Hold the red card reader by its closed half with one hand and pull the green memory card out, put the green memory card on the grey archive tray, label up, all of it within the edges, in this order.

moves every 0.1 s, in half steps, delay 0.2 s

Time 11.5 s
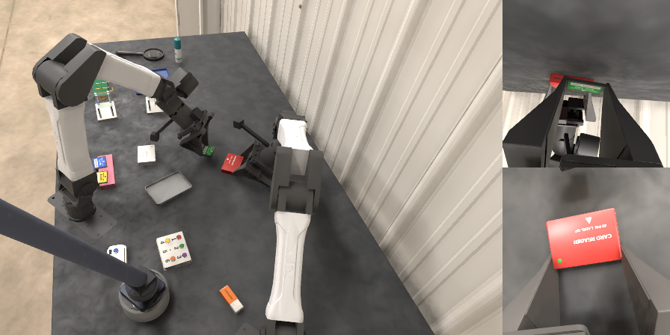C547 R504697435453586518528496596069 L482695444566574486521501598042

R499502496 L444448420487550490500
R497498495498498500500 L430444394485560488500
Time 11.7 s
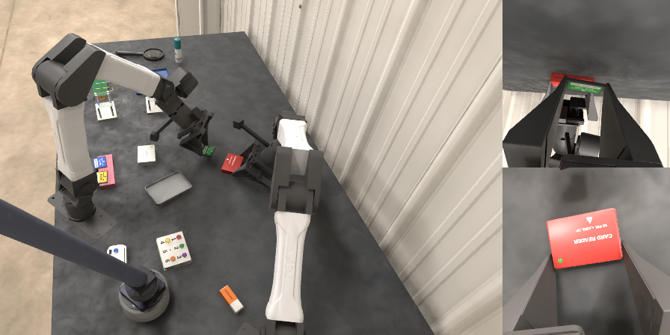C547 R504697435453586517528496596075 L482694444566574485522500598042

R499478494497498504500 L418454378487564490500
R501454494500496512500 L412466373489566492500
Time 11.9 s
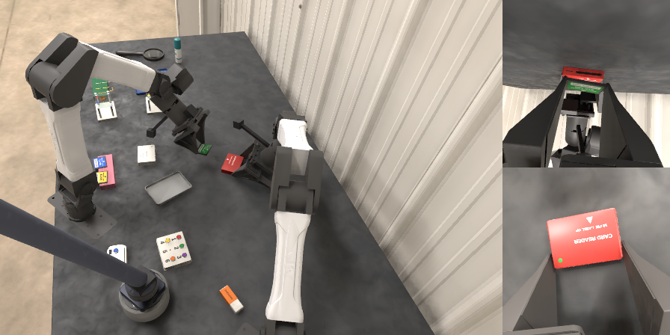C547 R504697435452586518528496596075 L478690441566572478531500595042

R510430489505494525500 L411484371492566497500
R515412482507492537500 L416500376496564499500
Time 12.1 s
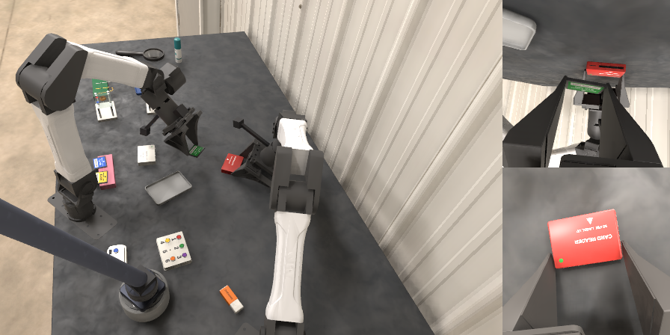C547 R504696436452586518528496596075 L473687434564570468544501590042

R527402477512492544500 L428512391498556502500
R535400477514492548500 L441520413500546502500
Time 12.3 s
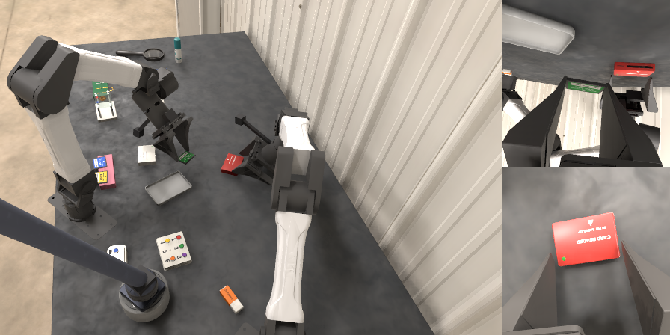C547 R505692435449584518528496596075 L467686426559570458557502582042

R539414479514494542500 L460522440499532504500
R539432483511494536500 L475520462
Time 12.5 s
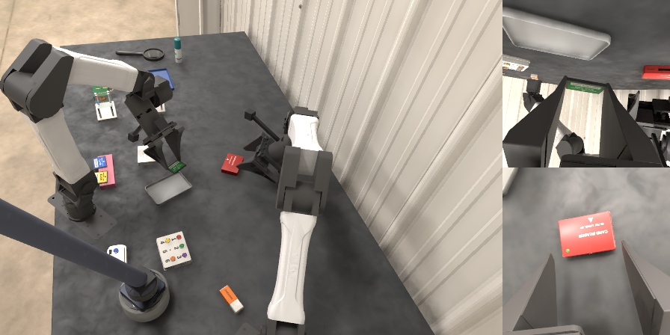C547 R508686434441578520528496596075 L462687417552569450567503574042

R530450488509496525500
R519466493 L493508493
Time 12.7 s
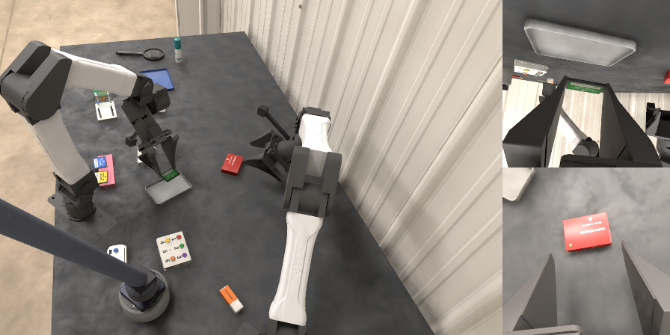C547 R512681433434572522528496596075 L459689412548569446572504569042

R507482493503498510500
L498502502
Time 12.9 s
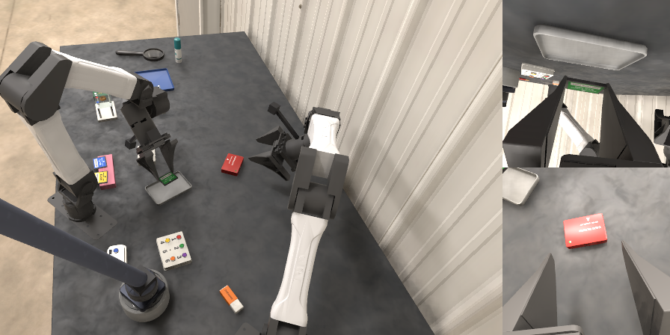C547 R515677433430568524529495596075 L458690411546569444574505567042

hold
hold
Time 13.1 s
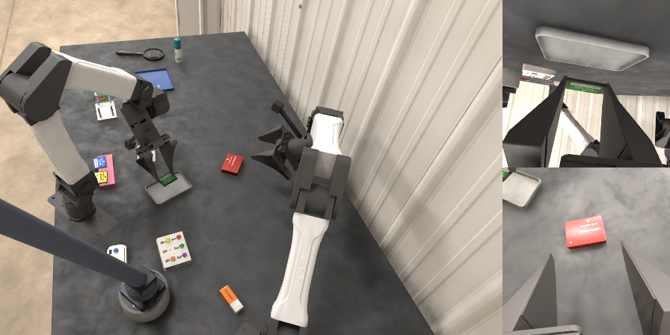C547 R516676433429566524528495596075 L458690411546569444574505567042

R498494500 L499512506507500505500
L501524510511500512500
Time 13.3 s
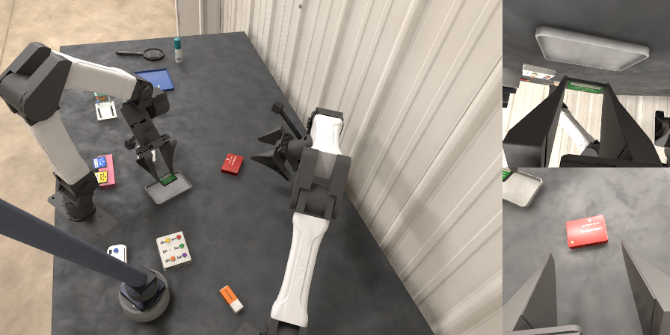C547 R516676432429566524528496596075 L458690411546569444574505567042

L502536512514500516500
L504544515518500519500
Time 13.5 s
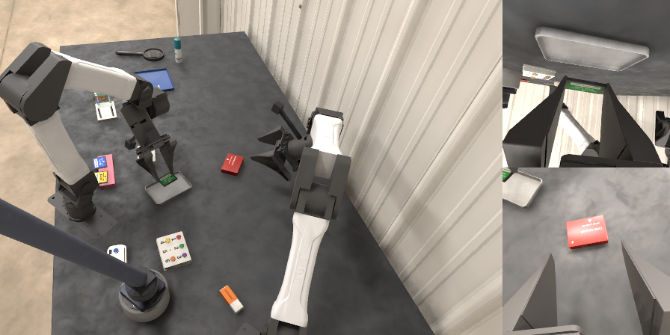C547 R516676432429566524528496596075 L458690410545570444574505567042

L502544512518502519500
L501538508514502516500
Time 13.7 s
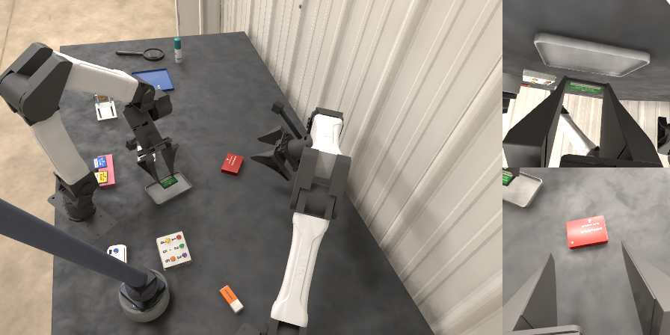C547 R516676432429566524528496596075 L458692410542572445575506566042

L499528506510502514500
L497520504
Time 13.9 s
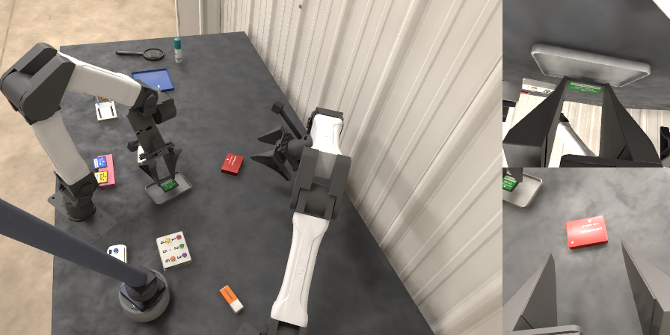C547 R516676432429566524528496596075 L458695410538576447576507565042

hold
hold
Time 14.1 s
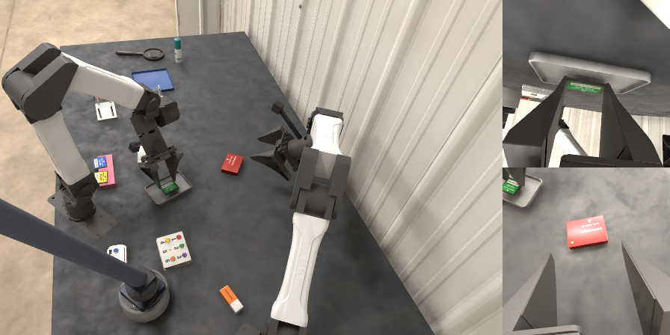C547 R516676432429566524528496596075 L458697410536578449576508564042

hold
L498504502502500502500
